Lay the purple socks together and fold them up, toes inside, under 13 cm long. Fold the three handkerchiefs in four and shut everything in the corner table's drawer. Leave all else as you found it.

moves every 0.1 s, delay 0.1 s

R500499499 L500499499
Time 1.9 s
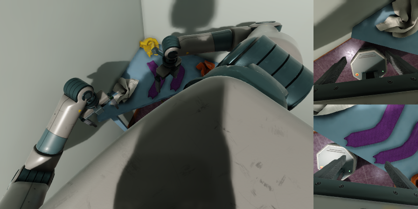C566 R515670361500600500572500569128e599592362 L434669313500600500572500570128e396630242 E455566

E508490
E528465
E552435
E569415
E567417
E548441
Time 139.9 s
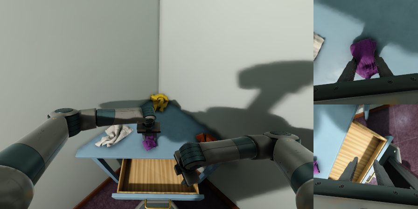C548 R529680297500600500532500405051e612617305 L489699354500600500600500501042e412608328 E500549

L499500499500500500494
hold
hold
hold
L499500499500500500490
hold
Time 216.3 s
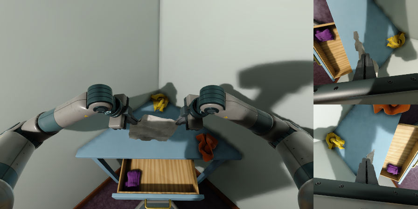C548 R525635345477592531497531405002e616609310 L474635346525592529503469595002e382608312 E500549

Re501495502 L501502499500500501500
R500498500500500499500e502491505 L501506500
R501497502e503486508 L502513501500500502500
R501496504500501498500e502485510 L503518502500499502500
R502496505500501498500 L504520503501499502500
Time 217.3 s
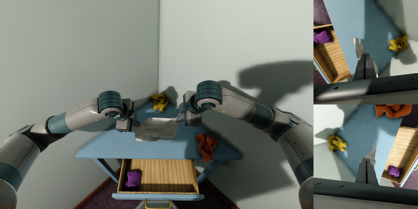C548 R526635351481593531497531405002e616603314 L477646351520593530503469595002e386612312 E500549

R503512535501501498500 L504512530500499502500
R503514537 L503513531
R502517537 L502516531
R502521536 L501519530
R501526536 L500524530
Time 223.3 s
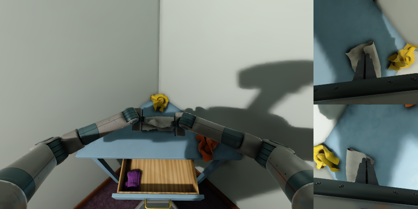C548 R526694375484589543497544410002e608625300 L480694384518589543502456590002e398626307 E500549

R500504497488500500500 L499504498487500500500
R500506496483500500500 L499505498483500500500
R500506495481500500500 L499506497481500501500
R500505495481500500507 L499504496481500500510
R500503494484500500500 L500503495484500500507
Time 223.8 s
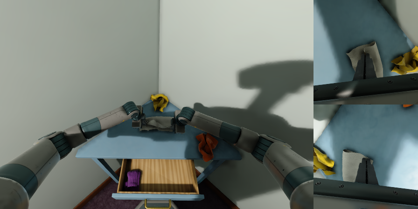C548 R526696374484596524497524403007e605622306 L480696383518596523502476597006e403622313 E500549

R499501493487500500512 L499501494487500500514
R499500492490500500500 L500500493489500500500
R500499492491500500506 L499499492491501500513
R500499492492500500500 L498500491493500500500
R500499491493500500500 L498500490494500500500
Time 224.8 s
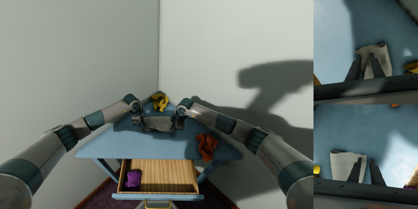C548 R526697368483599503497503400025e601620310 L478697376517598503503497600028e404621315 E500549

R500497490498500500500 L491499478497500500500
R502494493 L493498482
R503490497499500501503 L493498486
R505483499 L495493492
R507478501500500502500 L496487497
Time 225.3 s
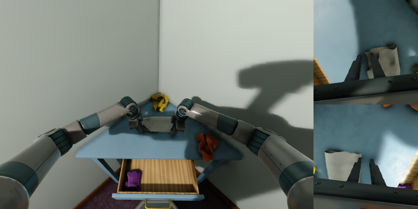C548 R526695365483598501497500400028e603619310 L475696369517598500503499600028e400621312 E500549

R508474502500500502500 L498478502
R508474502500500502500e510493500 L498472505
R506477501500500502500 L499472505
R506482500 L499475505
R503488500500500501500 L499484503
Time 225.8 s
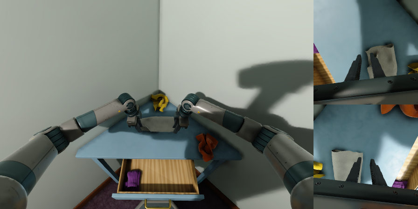C548 R529686366480598501497500400028e608616310 L474688370518598500503499600028e398618314 E500549

hold
L500496500
R500499499 L500498499
hold
hold
Re496505498
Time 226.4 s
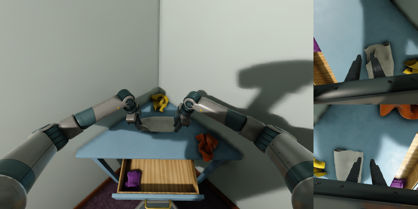C548 R530684366480598501497500400028e608616310 L474685371517598500503500600028e398617315 E500549

Re491514493
R499499499e486523488
Re482529484
Re479530483
Re476530482
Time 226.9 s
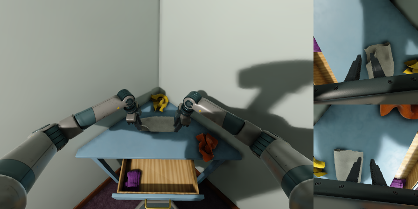C548 R530684366479598501497500400028e604623305 L474685371517598500503500600028e398617315 E500549

Re475528483
hold
Re487512493
hold
hold
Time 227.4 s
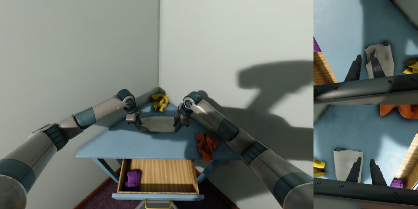C548 R530684366479598501497500400028e597631301 L474685371518598500503500600028e398617315 E500549

hold
hold
R502498497500499500500 L502499500500504501503
R504497494500498500500 L504500501500508502500
R508496490500497499500 L507500503500514504500
R511495487500495498500 L509501505501519505500
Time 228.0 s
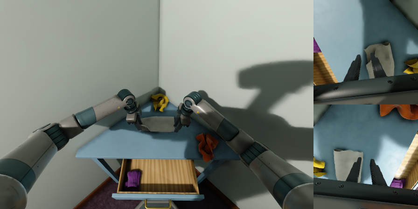C548 R531683365480598500499500400028e599631300 L475685372516599499509500600031e400616317 E500549

R514494484500494498500 L510502506501523506500
R515493482500493498500 L512502507502525507503
R516492480500493498500 L511504507502525507500
R518491479500492497500 L512503507503525507500
R519490476500491497500 L511505507503524506500
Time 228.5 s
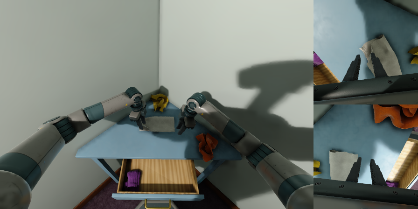C548 R535681359482598499506500400028e605629297 L479687374507600497537500593034e408612323 E500549

R521489475500490496500 L512504507503523505500
R522488473501490496500e521495489 L510506506503519504500
R523488472501490496500e522493489 L508506505502514503500
R523489472500490496500e526488491 L505509504502509502500
R521489473500490497500e529481496 L503511503
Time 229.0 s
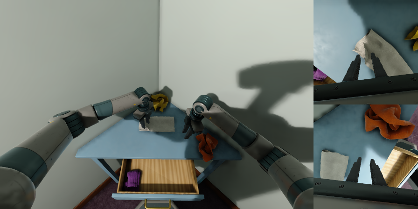C548 R544677349487599499519501402028e614627292 L483689377501600499560500580034e415611327 E500549

R519490476500491497500e527481497 L502513502
R516492480500492498500 L502514502
R512494485500494498500 L502513502
R508495489 L503512503
R505497493500498499500 L503511504
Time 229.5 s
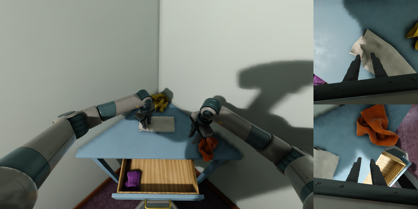C548 R550674341491600498530501405028e622621291 L484694378500600500563500578034e418612327 E500549

R502498496 L504510504
L503508504
L502506503500500500505
hold
L499501499500500500511
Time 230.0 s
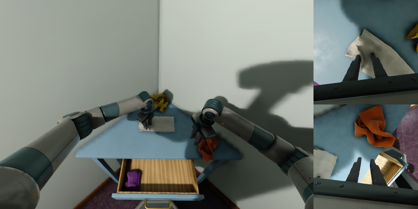C548 R551674340492600497531500405028e623621290 L485698380500600500563500578039e421613327 E500549

L498500497
L497500496500500500509
L496500495
L496500494500500500509
L495500493
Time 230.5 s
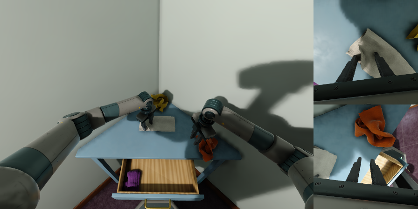C548 R551674340492600497531500405028e623621290 L485698379500600500563500578064e420613326 E500549

L495500493500500500507
L494500493
L495500494500500500504
L495500494
L496499495
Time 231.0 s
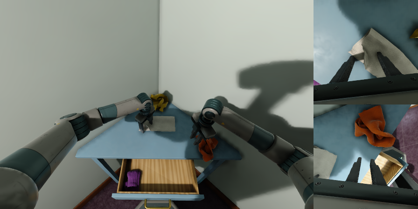C548 R551674340492600497531500405028e623621290 L483698377500600500563499578076e417614325 E500549

L497496496
L497493496500500500497e499501499
L498487497500501500500
L498482497500502500496
L498480498500503500500
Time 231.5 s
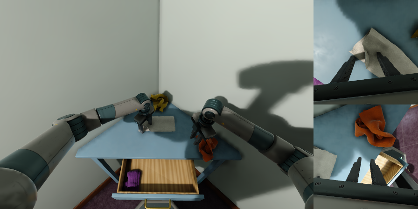C548 R551674340492600497531500405028e623621290 L482696376500600500563500578071e415614325 E500549

L499480498500504500496
L498484500500506500500
L497487501500509500495
L495490503500514500500
L494493505500518500494
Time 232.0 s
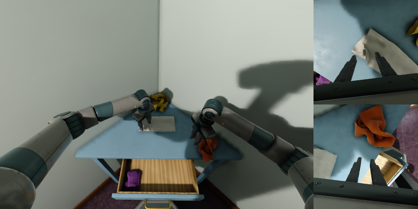C548 R551674340492600497531500405028e623621290 L482690376500600501569499572062e413610327 E500549

L492495507500522500500
L491496508500524500494
L491496509500525500500
L491496509500526500495
L492496509500526500500
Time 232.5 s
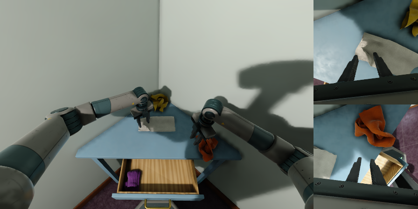C548 R551674340492600497531500405028e623621290 L479689379500600500587500549045e411606329 E500549

L491497509500526500495
L491497509500525500500
L492498509500524500500
L493498508500520500500
L494498505500515500500
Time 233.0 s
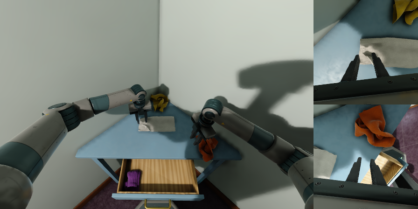C548 R551674340492600497531500405028e623621290 L476688383500600500599500517040e410602331 E500549

L497498502500509500500
L498498501500505500497
L499499500500502500497
hold
hold
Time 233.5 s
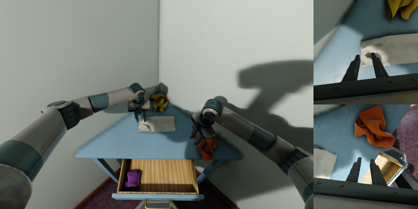C548 R551674340492600497531500405028e623621290 L475688384500600500600500505037e410602331 E500549

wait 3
L501499498500496501503
L503499497500492501506
L506500496500486503500e513507500
L508500495499480504503
L510500495499476504500
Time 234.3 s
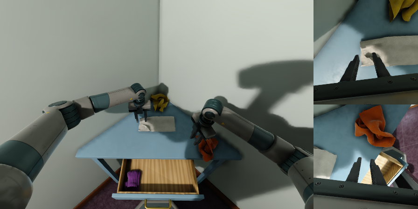C548 R551674340492600497531500405028e623621290 L476688384499600500599501515046e413603331 E500549

L510500495499474505503
L511501494499474505500
L511501494498474505504
L511501495498473504500
L510501495498473504503
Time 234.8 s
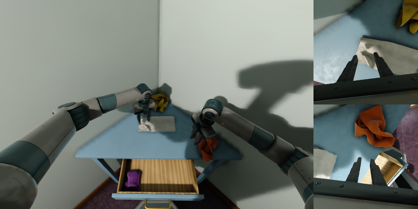C548 R551674340492600497531500405028e623621290 L480688382493600496588508547053e421605332 E500549

L510502495497474504500
L510502494497475504500
L509503495497479503500
L507503496498483502500
L503506497
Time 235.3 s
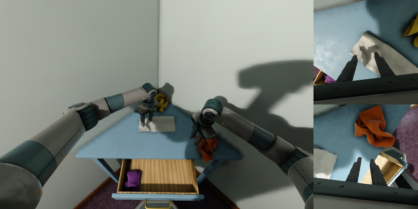C548 R551674340492600497531500405028e623621290 L484690380490599489567515573056e428606332 E500549

L501509497
L499514498
L499516498
L499515499
L500512500501500500497
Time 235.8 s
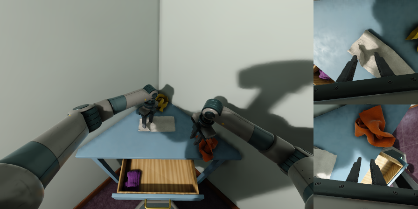C548 R551674340492600497531500405028e623621290 L485694380490599487562516577056e431608331 E500549

L500507500500500500500
L501504501500500501491
L502501502499500501500
L503500504498500501490
L503499504498500502500
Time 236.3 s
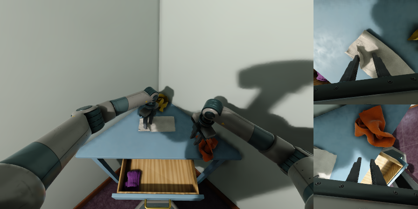C548 R551674340492600497531500405028e623621290 L485697381489599487562517577034e434608332 E500549

L503499504498500502497
L502499503498500502500
L502499502
L501500501501500499500
L500501500505500496500
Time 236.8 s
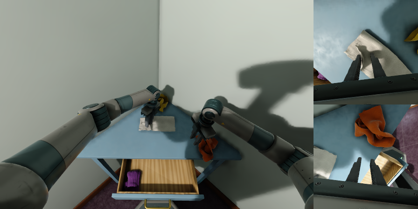C548 R551674340492600497531500405028e623621290 L487697382487598484561520576030e440607333 E500549

L499503500509500493500
L498503499512500491500
L499503499511500491500
L499502499510500492500e470513488
hold
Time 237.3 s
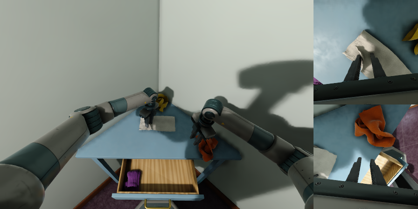C548 R551674340492600497531500405028e623621290 L487698383496600496563506578030e427611330 E500549

hold
L499500499
L500500498501500499500
hold
hold
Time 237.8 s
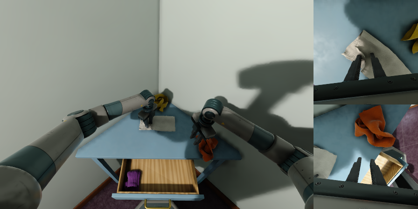C548 R551674340492600497531500405028e623621290 L487698383500600500563500578030e424612328 E500549

hold
hold
L499499499499500500503
L498499498499500500508
L498500497
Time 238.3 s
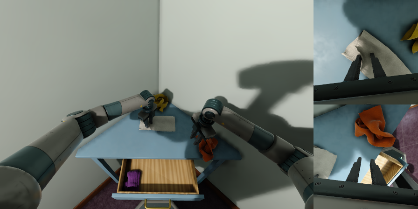C548 R551674340492600497531500405028e623621290 L487698383500600500563500578038e424612328 E500549

L497500496500500500508
L496500495
L496500495500500500509
L495500494
L495500494500500500509
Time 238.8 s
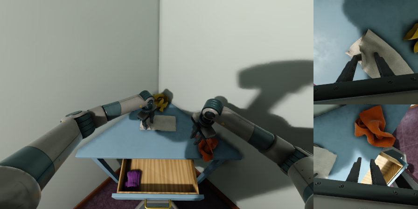C548 R551674340492600497531500405028e623621290 L486698381500600500563500578056e422613328 E500549

L494500493
L494500493500500500507
L495500493
L495500494500500500506
L495500494
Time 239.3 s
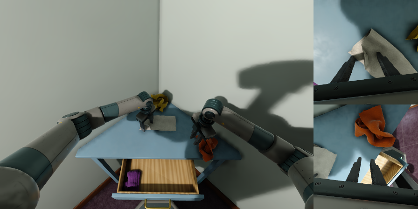C548 R551674340492600497531500405028e623621290 L484698379500600500563500578077e419613326 E500549

L496500495
L496500496
L497500497
hold
L499500498500500500503
